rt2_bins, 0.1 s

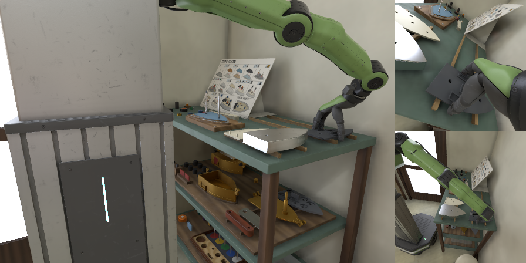R 35 -706 815, 0 0 -100, 100 7 0, 89, tips 16 -4 125, 21 102 125, 4 98 125, -13 97 122. Base. Camera -619 -28 1050, 92 -30 -26, -32 -95 -1

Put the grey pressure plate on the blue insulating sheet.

0 128 128 128 128 128 128 57 128 128 128 128 128 128 128 128 128 128 128 128 128 128 128
